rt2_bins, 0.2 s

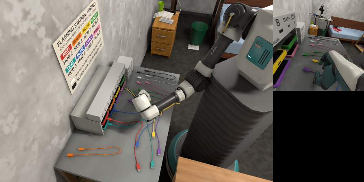R 426 -338 834, 19 -39 -90, -89 -46 0, 11, tips 17 28 107, 18 65 108, 7 43 74, -10 40 66, -21 39 60. Base. Camera 776 296 1768, -31 -57 -76, -88 48 0

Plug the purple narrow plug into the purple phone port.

0 134 120 118 130 127 128 225 128 128 128 128 128 128 128 128 128 128 128 128 128 128 128 128 128 128
